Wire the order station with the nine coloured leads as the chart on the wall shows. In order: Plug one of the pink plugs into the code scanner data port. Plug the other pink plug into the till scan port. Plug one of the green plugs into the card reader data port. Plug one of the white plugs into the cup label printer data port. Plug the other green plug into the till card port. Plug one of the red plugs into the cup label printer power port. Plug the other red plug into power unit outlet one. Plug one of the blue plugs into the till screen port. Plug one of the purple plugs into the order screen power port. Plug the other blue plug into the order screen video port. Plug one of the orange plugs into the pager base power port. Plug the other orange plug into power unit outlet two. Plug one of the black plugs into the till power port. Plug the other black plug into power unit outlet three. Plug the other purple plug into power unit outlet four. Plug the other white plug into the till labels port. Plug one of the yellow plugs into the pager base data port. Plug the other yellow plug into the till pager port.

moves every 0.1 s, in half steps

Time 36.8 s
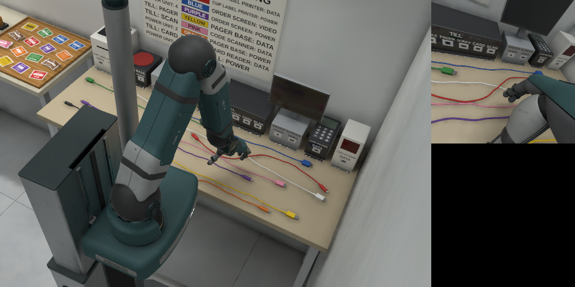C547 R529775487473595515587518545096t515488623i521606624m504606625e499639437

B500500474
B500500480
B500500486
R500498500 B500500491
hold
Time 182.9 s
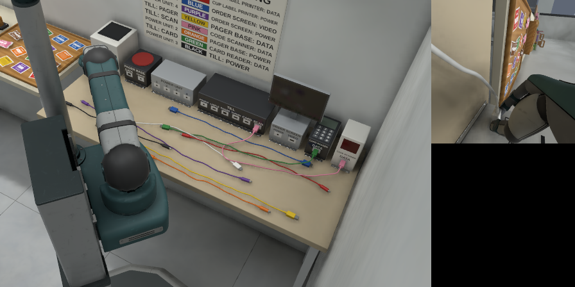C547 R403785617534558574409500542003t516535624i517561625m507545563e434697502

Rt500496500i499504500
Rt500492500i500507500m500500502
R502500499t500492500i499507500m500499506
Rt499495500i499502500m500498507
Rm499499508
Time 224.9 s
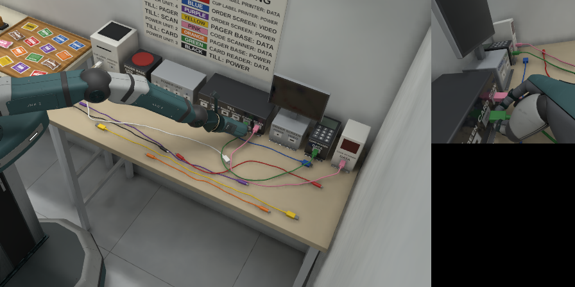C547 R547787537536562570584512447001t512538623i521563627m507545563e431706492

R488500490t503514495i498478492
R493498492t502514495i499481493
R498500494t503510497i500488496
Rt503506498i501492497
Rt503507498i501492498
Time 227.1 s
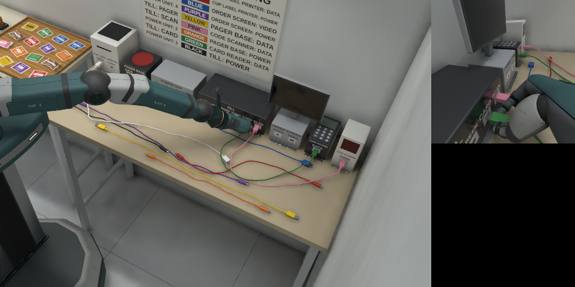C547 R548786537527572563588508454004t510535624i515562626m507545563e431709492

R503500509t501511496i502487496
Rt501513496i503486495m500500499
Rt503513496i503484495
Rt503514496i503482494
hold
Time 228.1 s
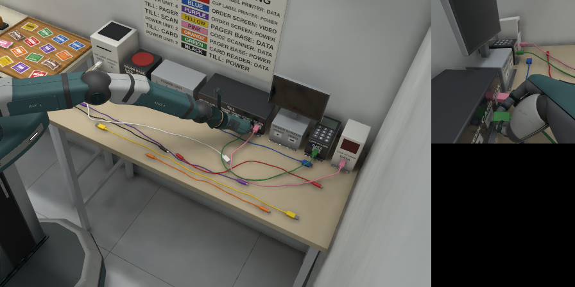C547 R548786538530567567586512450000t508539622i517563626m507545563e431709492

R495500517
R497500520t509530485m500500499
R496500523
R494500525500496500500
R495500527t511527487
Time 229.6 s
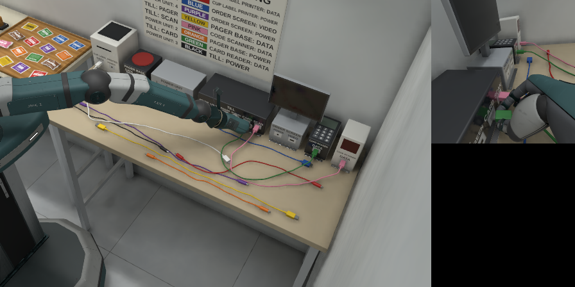C547 R547786539531566568585513449000t508542621i517566627m507545562e431708493

R482500492500500500500t507512496i502474491
R489500493t503514495i503476492
R496500495t503512496i500483495
R499500498t504508498i501489497
Rt504506498i501491497
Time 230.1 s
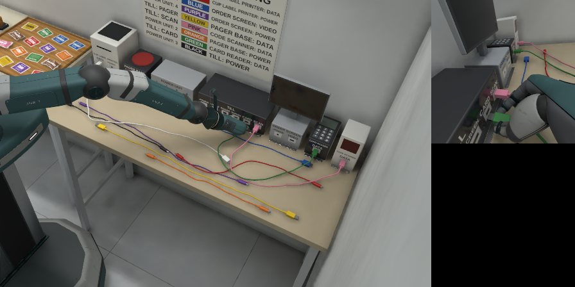C547 R545786537531566568585513449002t509536624i515562626m507545562e431704492

Rt504508498i501491497
Rt503508498
R501500502m500500501
R496498501
R487492492496498501500
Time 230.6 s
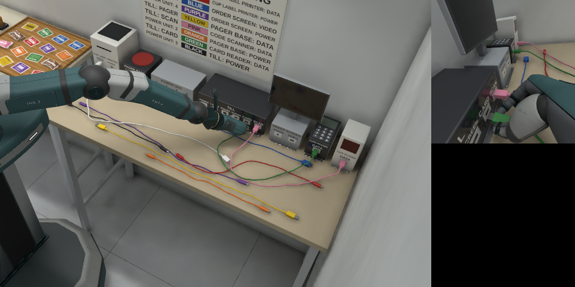C547 R545786537531566568585513449004t510535624i516562626m507545563e431704492

R478488480492496501500
R463490469484490502500
R450498463476484504500
R446506468472480506500t503510497i501491497
R451514477474480505500t503512496i502489497
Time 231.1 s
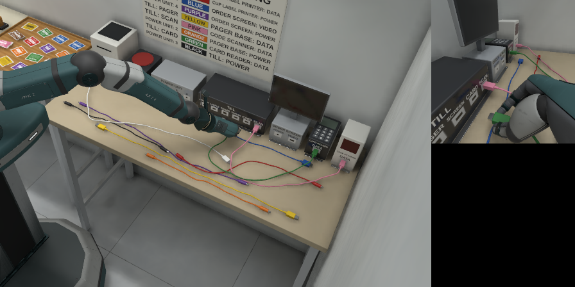C547 R534785529523578559590507456004t510535624i516562626m507545563e429689490

R467524486481484505500t502514496i502488497
R483528493487488505500t503510497i502490497m500501499
R493526498492492503500t504508498i501491498
R498520501496496501500t504507498m499500500
hold
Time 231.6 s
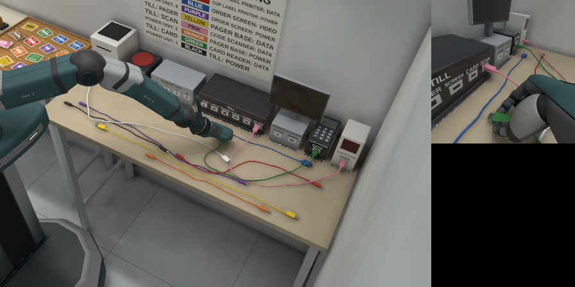C547 R529792527515585551593505464004t510535624i516562626m507545562e429690489

hold
Rt502510497i501489496
Rt501512496i501488496
R500500500i502487496
hold
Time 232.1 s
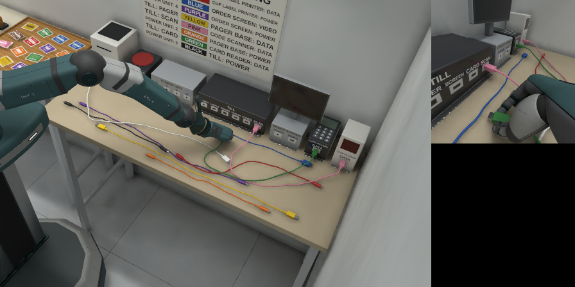C547 R529792527515585551593505465003t510536623i516562626m506545563e429690490

Rt501513496i501487496
hold
R500500500
Rt502511497
hold
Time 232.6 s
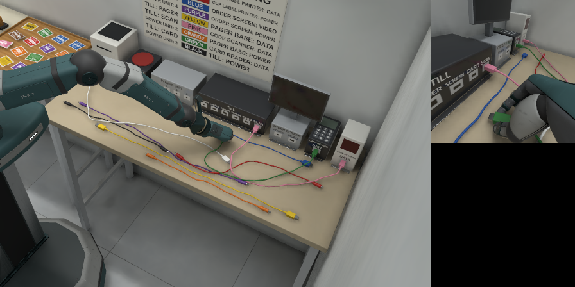C547 R529792527515585551593505464003t509536623i516562626m506545563e429690490

hold
Rt502510497i502489497
Rt501504499i501495499
Rt500499500i500501500
Rt500497500i499503500
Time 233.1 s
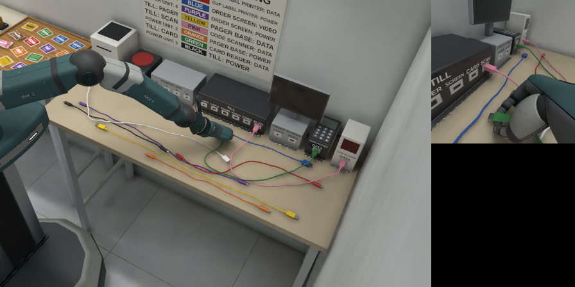C547 R529792527515585551593505464004t509536623i516563626m506545563e429690490

Rt500495500i499504499
Rt502490500i499506499m500498503
Rt505489501i500504499m500497505
Rt506490501i500502500m500500506
Rt504497501i500499500m500500504
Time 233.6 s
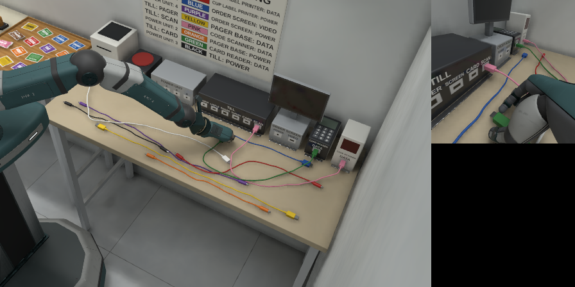C547 R529792527515585551593505464017t513524624i515569625m506542567e429690490

Rt502501500
Rm500500502
Rt500502500m500500502
Rm500500502
Rm500501504
R498490494503504497500m500500502
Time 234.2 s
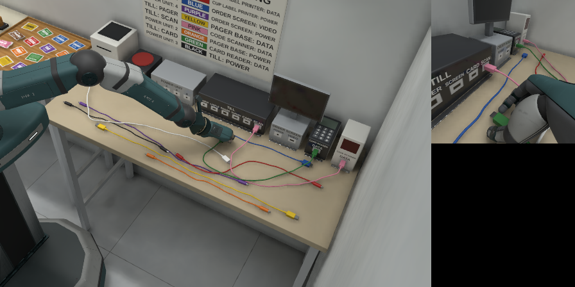C547 R529792527515584551593505464015t515526624i515568625m506543572e429690490

R495478491510508492500m500500502
R496472484519514487500m500500502
R505470479527522482500
R517480477534524477500m500501501
R526492478537524474500
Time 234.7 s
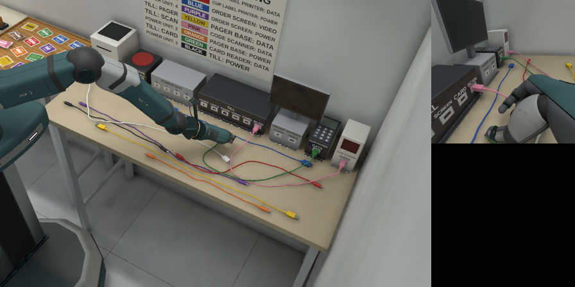C547 R532784523538567564586500449015t515526624i515568625m506543574e429685487

R527506482536520476500
R522516486532516478500
R514514491522510486500
hold
hold
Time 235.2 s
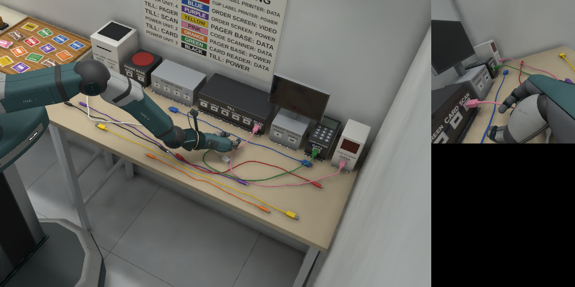C547 R536786521552547571581500441015t515526624i515568625m506544574e431695486

hold
hold
hold
R484504508499498498500
R469508515
R463512520502496499500
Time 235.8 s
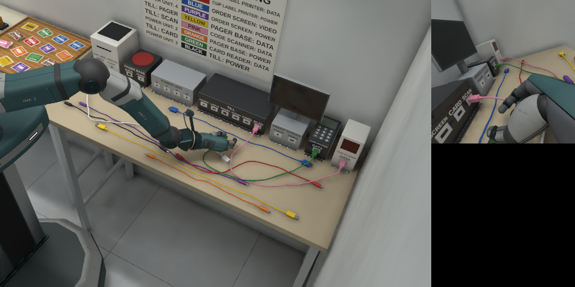C547 R533787522551547572581500442015t515526624i515568625m506544574e431694487

R464518519502496499500
R477524513
R491526505
R496522501
R498516501
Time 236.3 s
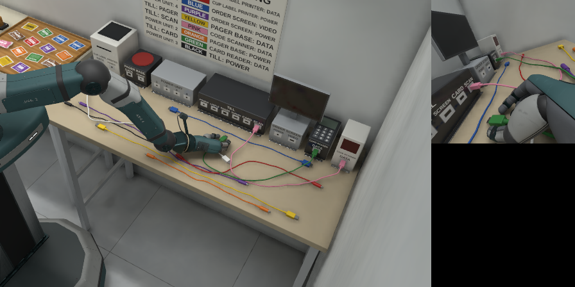C547 R528792525550546573582500443015t515526624i515568625m506544574e431697489

R500510500
hold
hold
Rt499505500i500495500
hold
Rt499505500i500495500
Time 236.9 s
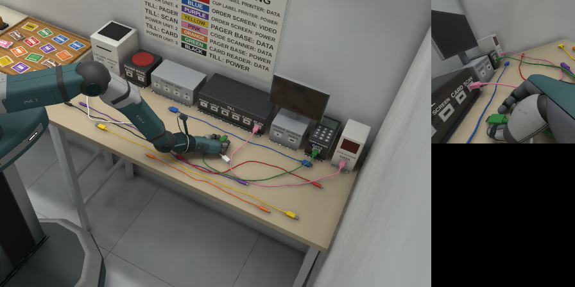C547 R528793525550546573582500443011t516528625i516566626m506544574e431698489

Rt499505500i500494500
Rt499504500i500494500
Rt499505500i500494500
Rt499502499i500496499
Rt499507498i501491498m500500499
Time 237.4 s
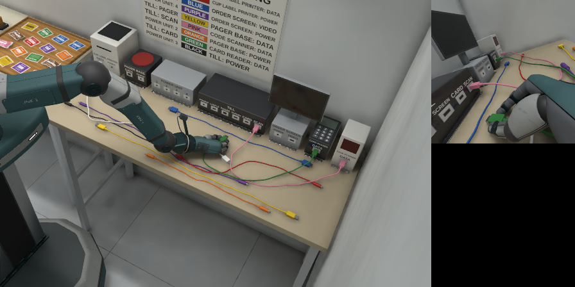C547 R528793525550546573582499443006t516532625i516561627m506544574e431698489

Rt500512496i502486495m500500497
Rt500515496i502485495
R498500501m500500497
R498496501m500500497
R500488500m500500497
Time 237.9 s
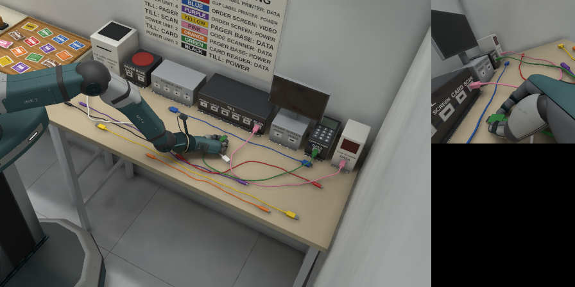C547 R528793525550546573582500443004t516533625i516559626m506544571e431698489

R500480500t500511497i502490497m500500497
R500476500t500507498i501493498m500500497
R500472500m500500497
R500476500m500500497
Rt500508498
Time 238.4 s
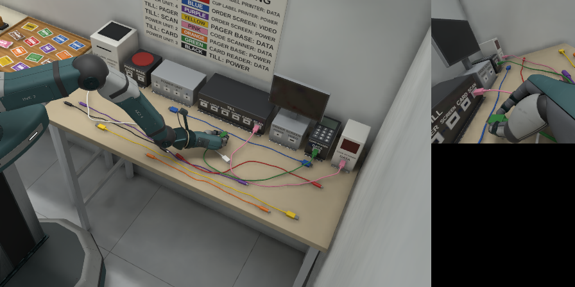C547 R528787525550546573582500443005t515532625i516560626m506544566e430692489

hold
R500500500
hold
R504492499
R509482495
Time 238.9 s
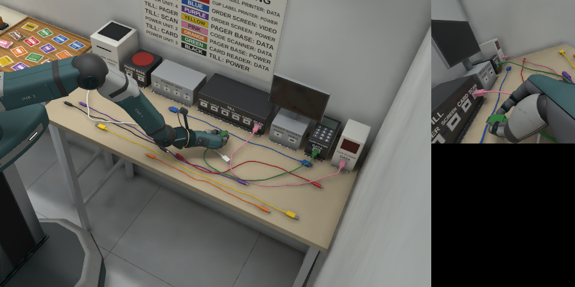C547 R528787525550546573582500443005t515532625i516560626m506544565e430692489

R523474492499502498500
R542474491501502496500
R552486503
R549504523501498497500i501492498m500500501
R540514534t501510497i502491497m500501500
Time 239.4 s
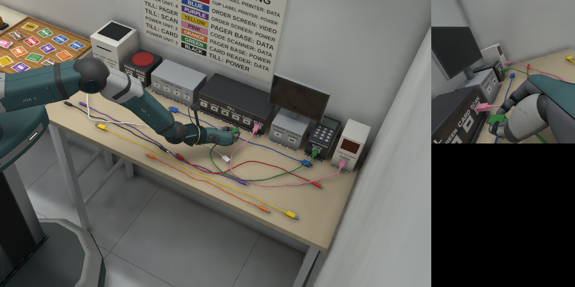C547 R537782525552545573582498443005t515532625i516560626m506544565e431696488

R531516532499496498500t501511497i502489497m500500499
R520512520t501512497i502488496
Rt501513497i502487496m500500498
Rt501509498i501491497
Rt501507498i501492498
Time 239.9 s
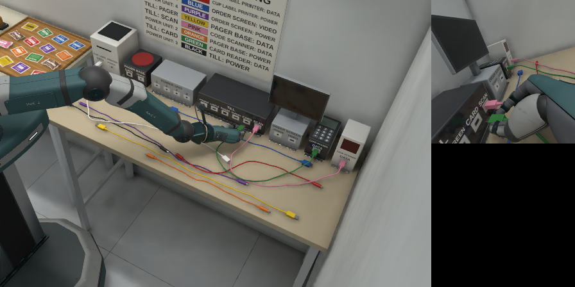C547 R543785531551545574583497444005t515533625i516560626m507545564e431703490

Rm500500501
R501500504503500501500m500500502
R506502511504500505500
R507502514505500507500
R507502514505500507500
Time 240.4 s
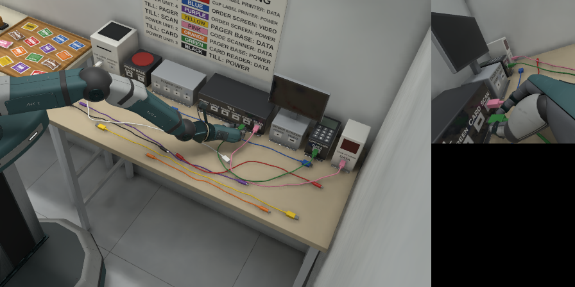C547 R544785532550545574583500444005t515532625i516560626m507545565e431704490

R507502514504500505500
R507502514
R509500512
R507498508
R505498507500500500500
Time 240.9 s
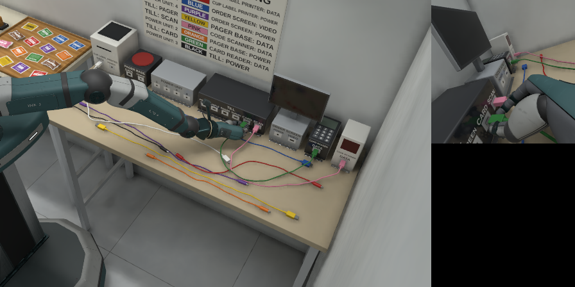C547 R546785536548544575583504445005t515532625i516560626m507545565e431708492

R503500508
Rt501508498
R501500504500500500500t501509498i501490497
R501500504t502510497i502489496m500500499
Rt502512497i502488496m500500498
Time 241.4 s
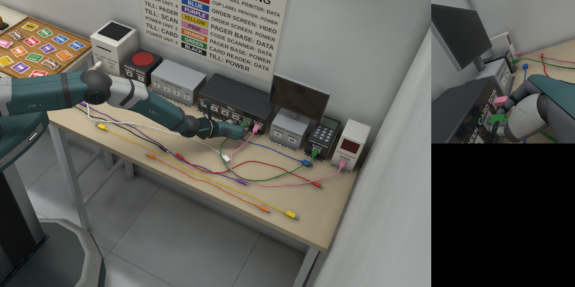C547 R547785537548544576583504445005t515532625i515560626m507545565e431708492

Rt502513496i502487495
R503500503499500498500t503522492i504478491m500500499
R503500503499500496500t504533485i506468483m500500501
R503500503501500496500t504537482i506464480m499500500
R503500509i502464479m500500499
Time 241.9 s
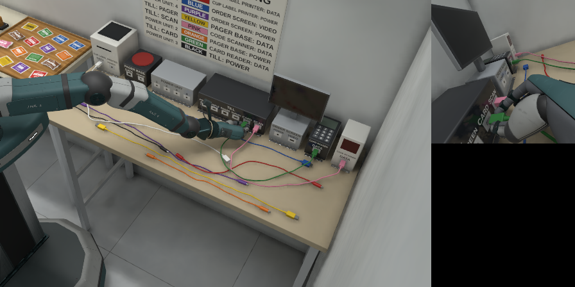C547 R547786537549544576583503445003t514534624i519559626m507545564e431709492

R502500512499498498500
R503502514
R502502518t508536482
R503502520500498500500
R504502524
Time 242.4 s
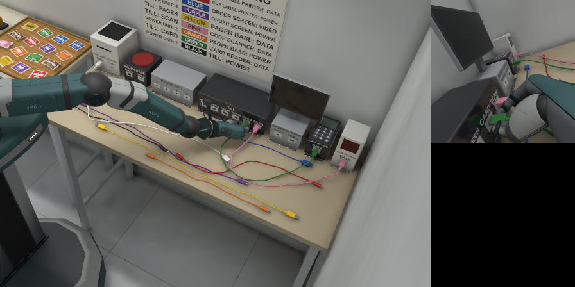C547 R547785537549543576584502445002t512535624i516559626m507545563e431710492

R504502528
R504504528500496500500
hold
hold
hold
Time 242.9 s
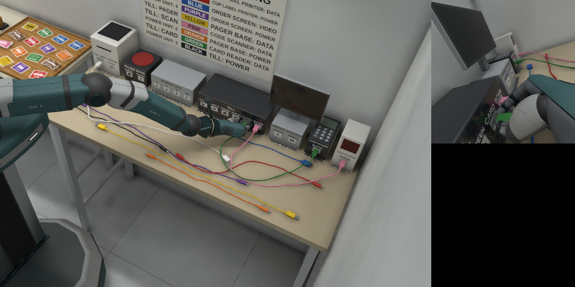C547 R548785539548543576584502446001t510537623i516561626m507545563e431711493

R499504515
R498504513
R498504513500498500500
R498504511t508529488i505467484
R495504508t508525490i505470487
R492504503500500500500t507522492i504473489
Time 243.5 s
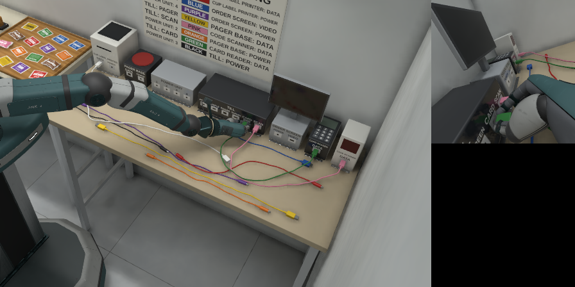C547 R548785539548543576584502446002t510537623i516561626m507545563e431711493

R490504497t507520493i504475490
R487504492t505518493i504476490
R485502488498500501500t504518493i504477491
R493498486500502500500t503513496i503484495
R497500491t503508498i502490497
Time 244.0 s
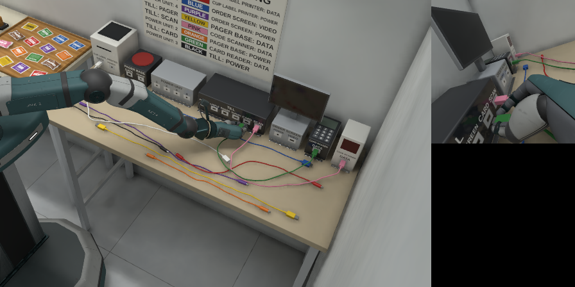C547 R545785536549543576583502445004t512534624i515560626m507545563e431707492

R499500496500500500500
R500500500t502509498
Ri501490497
R494496496497500503500
R485490482493500505500
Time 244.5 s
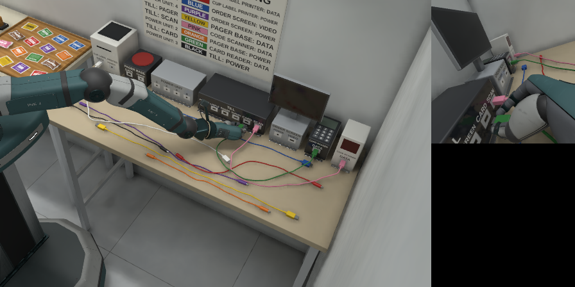C547 R545785536549544575583502445005t512533625i516560626m507545563e431706492

R468486475485498512500
R448488480474492522500
R435490491468486529500t501512497i502489497
R429494504465482532500t501514496i502488496
R430500512465478534500t501515495i502486495
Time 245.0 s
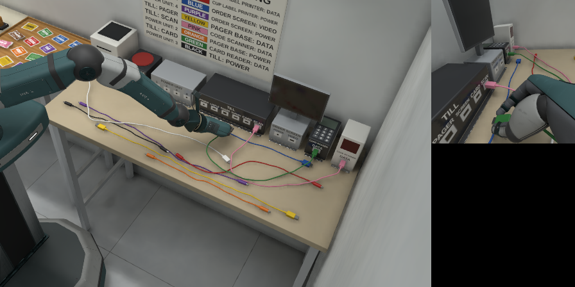C547 R529784532528571564588508453004t510534624i516560626m507545563e428686491

R433504514467476533500t502516495i502484495
R443510512470476530500t504517494i503483494
R457520511477480525500t505517494i503482494
R476524509483486519500
R491526503491492512500t505514496i502484495
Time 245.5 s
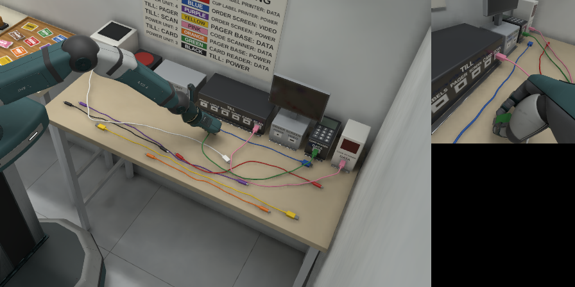C547 R516788533502586551592519465003t509535624i516560626m507545563e425681493

R499518503496496506500t504509498i501489497
Rt504507498i501491497
R500500500t504509498
hold
Rm500500501
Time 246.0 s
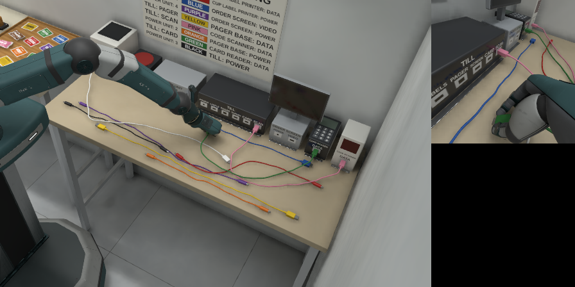C547 R516791534499587549592520466004t510533624i516560626m507545563e426683493

R500500500
Rt501505499i500495499
Rt500499500i500499500m500500499
Rt500498500i500502500m500500499
Rt500496500i500504500
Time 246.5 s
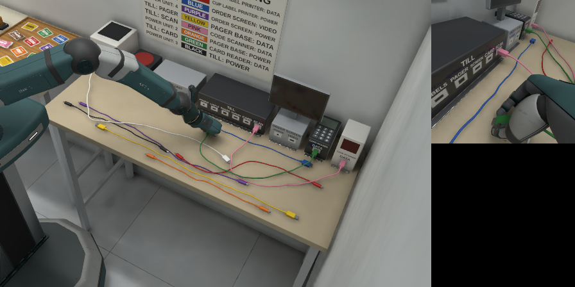C547 R516791534499587549592520466007t510532624i515561626m507545563e426683493

Rt502492500i500509499m500500502
Rt503493500m500497504
Rt504496500i500504499m500500505
Rm500500506
Rt502501500i500499500m500500506
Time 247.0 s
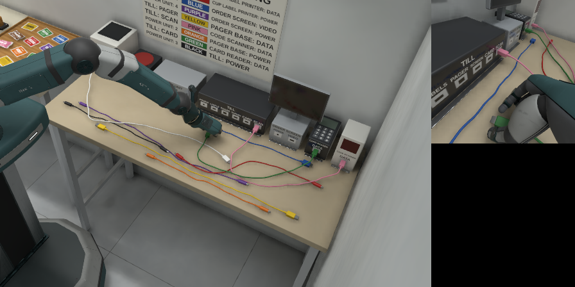C547 R516791534499587549592520466017t514525624i516569625m507544569e426683493

Rm499500506
Rm500499503
Rm500500502
hold
R499492496499500498500
R499476492501498496500
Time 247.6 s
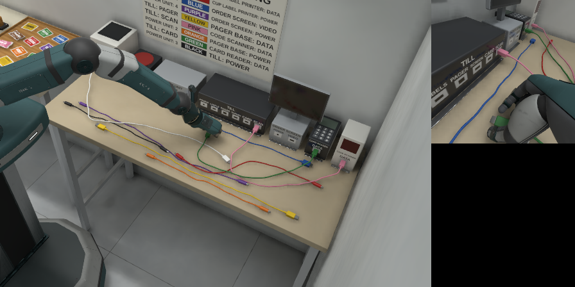C547 R516790533499587549592520466015t515526624i516568625m507543574e426682493

R509464484500498487500
R526464478499494479500
R536478481497494475500
R536502487498494477500
R525510493498496484500
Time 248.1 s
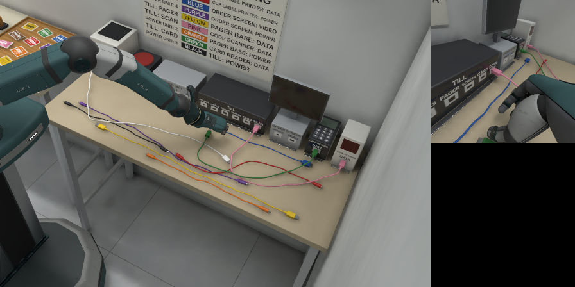C547 R523784529512587548595503470015t515526624i516568625m507543574e426680490

R512506498
hold
hold
R481504500504502499500
R465508504506502498500
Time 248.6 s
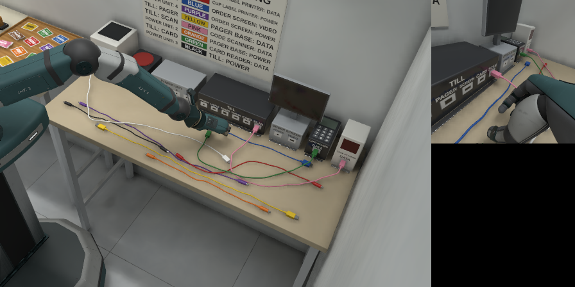C547 R524785529515586548596500471015t515526624i516568625m507543574e426681490

R455512506508502497500
R457518505508504497500
R470524505506502498500
R486526503
R496524501
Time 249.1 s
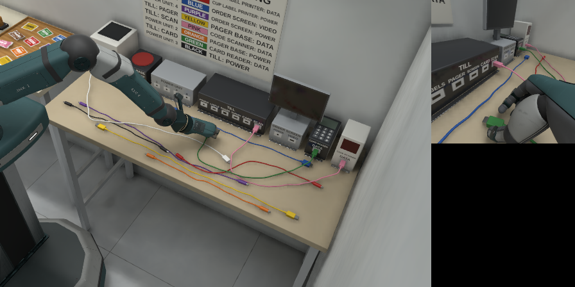C547 R515791530518583553595500469015t515526624i516568625m507543574e425680492

R500518500
R500510500
hold
Rt499499500
hold
Rt499504500i500495500
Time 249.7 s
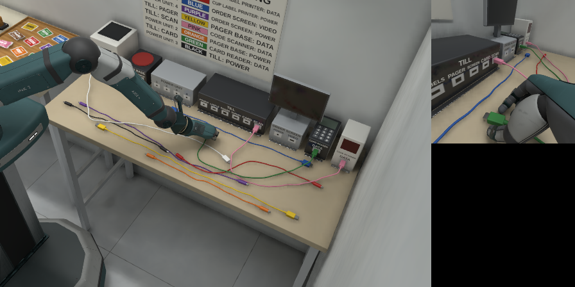C547 R515792530518583553595500469014t516527624i516568625m507543574e426681492

hold
Ri499495500
Rt499504500i500494500
Rt499504500i500494500
Rt499504500i501494500
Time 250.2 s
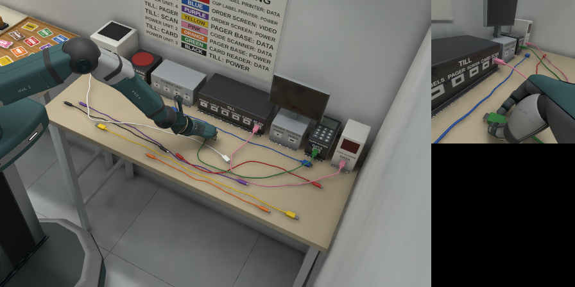C547 R515792530518583553595499469007t516531625i515561626m507543574e426681492

Rt499505500i501493500
Rt499503499i500496499
R500506500502502499500t499504499i500495498m500500498
R500506500515512495500t499504498m500500497
R499504498528520490500
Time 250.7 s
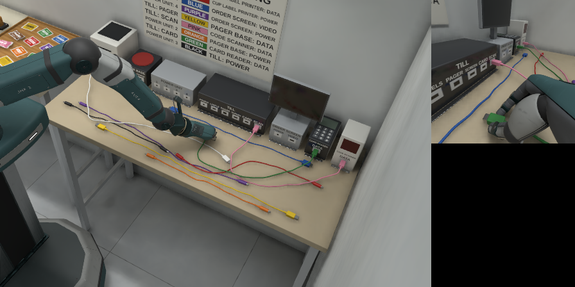C547 R515792530521580556594499465005t516531625i516559626m507543572e426682492

R501504497535522485500m500500497
R504506499538520482500
R502508499537518480500
R501506502537514480500
R501506502539512478500
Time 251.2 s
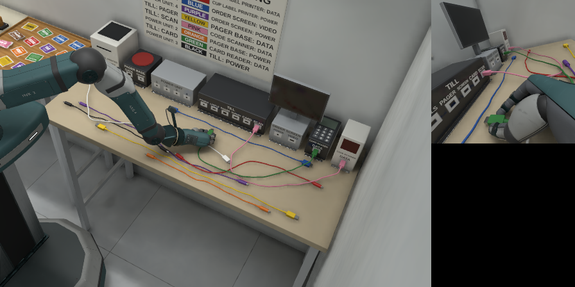C547 R516793531545549575586500449006t515531624i516559626m507543569e428690493

R503508501537510478500
R502506499522506486500
R502502499509502495500
hold
hold
